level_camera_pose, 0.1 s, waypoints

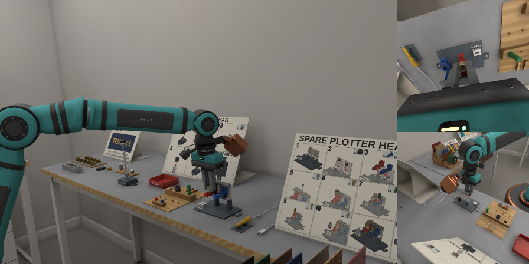R 8 401 1144, 2 100 2, -70 0 71, 18. Camera 491, -1 18 98, 100 8 0
R502600536502600502430500571018

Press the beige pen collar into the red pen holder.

R502599536501600501430500572000
